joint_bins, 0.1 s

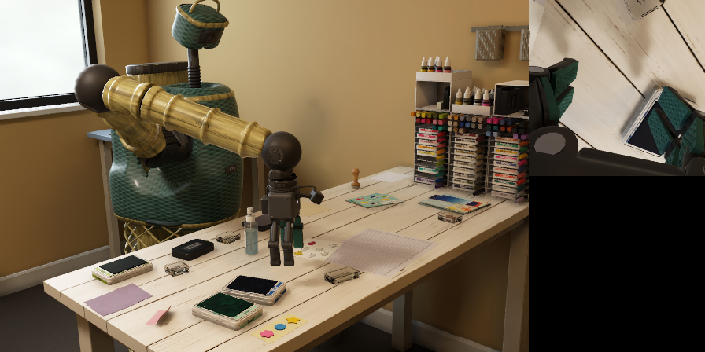R joints 136 50 31 88 -59 -71 -5, 788 -487 63, 2 3 -100, 40 -92 -2, 93. Torso joints 412. Base. Camera 1506 -1471 542, -60 76 -24, 79 61 -3

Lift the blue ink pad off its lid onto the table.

126 129 127 119 128 123 128 212 127 128 128 128
